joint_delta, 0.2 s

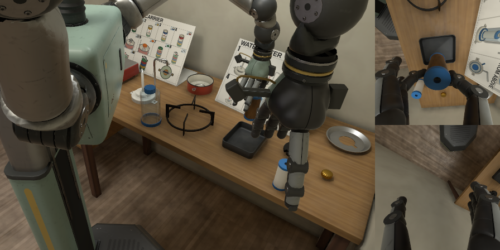R joints -12 147 28 101 -81 54 37, 458 -341 1230, 0 0 -100, 0 100 0, 126, tips 0 -75 145, 23 74 147, 0 74 147, -23 74 147. L joints 122 35 -125 98 -71 23 15, 557 230 996, 0 0 -100, 71 71 0, 40, tips 0 30 144, 23 -78 145, 0 -28 146, -23 -78 145. Torso joints 711. Base. Camera 305 -684 1550, 2 80 -60, 100 0 4

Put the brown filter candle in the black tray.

R502499500501499500500500 L461502489504534458565485t500464485i500500500m500551471r500500500 B500500500
